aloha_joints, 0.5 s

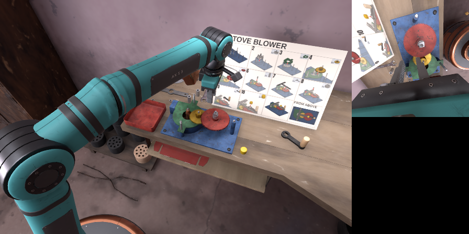R joints 6 11 89 0 81 -112, 762 -67 947, 0 0 -100, -96 -29 0, 30. Camera 235 -382 1583, 45 44 -77, 63 -78 -7
[0.096, 0.183, 1.546, 0.004, 1.409, -1.960, 0.27]

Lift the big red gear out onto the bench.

[0.157, 0.152, 1.653, -0.001, 1.338, -2.018, 0.27]
